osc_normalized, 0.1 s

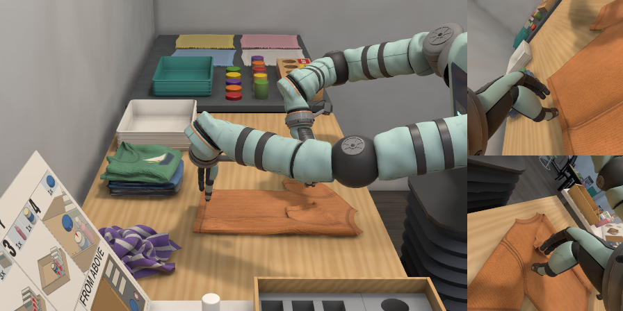R 426 -57 59, 1 -5 -100, -17 98 -5, 30, tips 13 18 105, 18 60 106, 4 61 105. L 652 3 54, 4 -4 -100, -14 99 -5, 30, tips 12 -18 104, 17 -61 105, 3 -61 105. Base. Camera 594 1217 662, 0 -92 -40, -100 0 0

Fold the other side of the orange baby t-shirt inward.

[0.001, -0.016, -0.002, 0.008, 0.000, 0.000, 0.25, 0.000, 0.000, 0.000, 0.000, 0.000, 0.000, 0.000, 0.000, 0.000, 0.001, -0.016, -0.001, 0.008, 0.000, 0.000, 0.26, 0.000, 0.000, 0.000, 0.000, 0.000, 0.000, 0.000, 0.000, 0.000, 0.002, -0.136, -0.002]
